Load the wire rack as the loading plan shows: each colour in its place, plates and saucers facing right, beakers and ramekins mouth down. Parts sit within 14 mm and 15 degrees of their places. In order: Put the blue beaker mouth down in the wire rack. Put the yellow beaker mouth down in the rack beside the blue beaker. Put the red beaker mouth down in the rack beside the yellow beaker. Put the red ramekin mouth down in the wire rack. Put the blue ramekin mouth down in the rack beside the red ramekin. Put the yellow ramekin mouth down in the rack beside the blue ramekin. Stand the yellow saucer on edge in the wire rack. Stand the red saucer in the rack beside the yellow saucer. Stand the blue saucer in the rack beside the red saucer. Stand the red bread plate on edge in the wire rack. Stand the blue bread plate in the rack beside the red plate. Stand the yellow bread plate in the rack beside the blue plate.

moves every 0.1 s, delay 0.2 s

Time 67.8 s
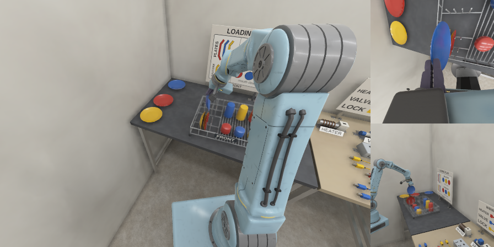C547 R530601392465587533592539496002e545522301

R505533497501505512500
R501529499501504509500
R500517500
R500507500
R500501499500500500500
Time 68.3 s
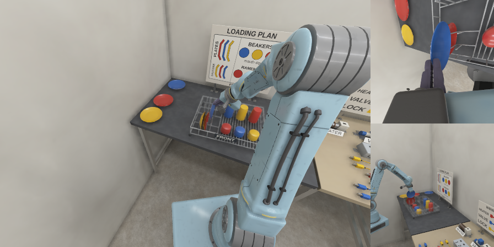C547 R536614389450577540580559488002e552524306

hold
hold
hold
R501507501
R502515501500500501500
